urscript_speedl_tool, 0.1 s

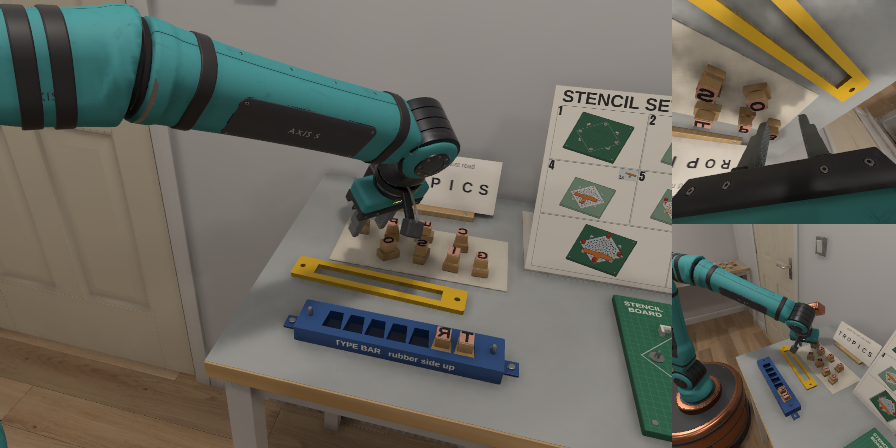R 61 480 738, -24 87 42, -87 0 -49, 41. Camera 542, 1 54 84, 100 -2 0

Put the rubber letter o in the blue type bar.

speedl(in_tool([0.079, -0.063, -0.063, 0.00, 0.00, 0.00]), a=5)
rq_move(161)
